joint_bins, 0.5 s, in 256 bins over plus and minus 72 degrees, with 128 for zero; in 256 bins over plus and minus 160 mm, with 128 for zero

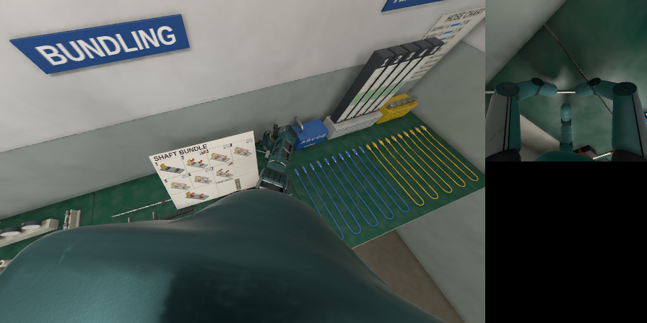R joints 6 34 52 38 -70 108, 597 5 792, 1 0 -100, -54 -84 0, 32, tips 0 -24 136, 21 12 137, -21 12 137. Torso joints 702. Base. Camera 92 17 1578, 46 13 -88, 27 -96 0

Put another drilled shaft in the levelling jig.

128 131 118 130 133 124 24 128 132 128 123 125 128 133 125 128 128 128 128 128
